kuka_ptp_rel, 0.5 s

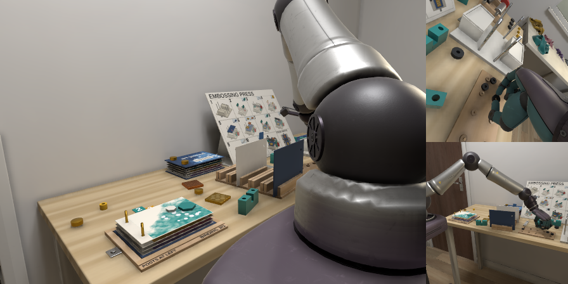R joints 47 58 -18 67 -22 30 59, 380 -603 34, -4 -1 -100, -9 -100 1, 5, tips 18 32 107, 18 59 108, 6 44 69, -10 41 61, -21 40 55. Torso joints 627. Base. Camera -23 296 298, 71 -67 -21, -69 -72 -3

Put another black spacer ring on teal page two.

PTP_REL {A1 -10.40, A2 -13.71, A3 -1.46, A4 16.30, A5 -7.60, A6 -2.39, A7 -8.02}
GRIP(0.9)
